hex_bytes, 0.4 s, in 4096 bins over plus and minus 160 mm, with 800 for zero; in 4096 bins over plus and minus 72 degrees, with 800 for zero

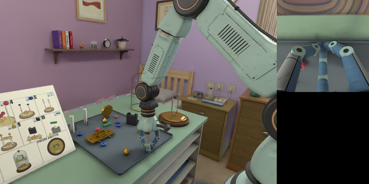R 62 428 632, 8 99 -7, -94 5 -33, 0, tips 0 -5 146, 5 4 146, -6 4 147. Base. Camera 1298, 1 27 96, 100 -3 0

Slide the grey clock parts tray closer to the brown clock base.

93E74C8268138217FDF6E800800800800800800800800800800800800
